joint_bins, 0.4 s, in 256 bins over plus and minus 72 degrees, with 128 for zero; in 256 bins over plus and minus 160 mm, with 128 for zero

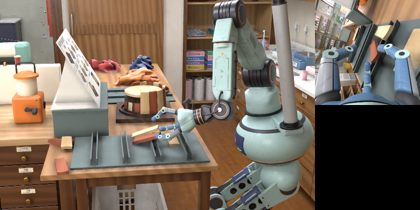R joints -57 33 123 -100 74 -24, 403 270 83, 88 -30 -36, -36 6 -93, 56, tips 0 -36 146, 31 18 147, -31 18 146. Torso joints 180. Base. Camera 464 1737 633, -4 -95 -30, -100 4 0

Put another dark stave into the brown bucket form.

128 129 128 128 128 129 101 128 128 128 128 128 128 128 128 128 128 128 128 128
